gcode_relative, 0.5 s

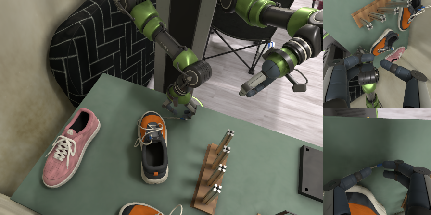R 314 75 20, 10 20 -98, 7 98 20, 22, tips 0 -20 129, 12 19 131, -12 19 131. L 396 225 313, 22 -44 -87, 72 -53 45, 12, tips 0 15 130, 12 -14 131, -12 -14 131. Base. Camera 810 71 790, -55 -8 -83, -22 98 4

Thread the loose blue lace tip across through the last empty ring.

T1 G91 G1 X0.8 Y0.6 Z0.3 A-3.3 B6.4 C-35.8 S21.9
T2 G91 G1 X0.5 Y0.2 Z0.0
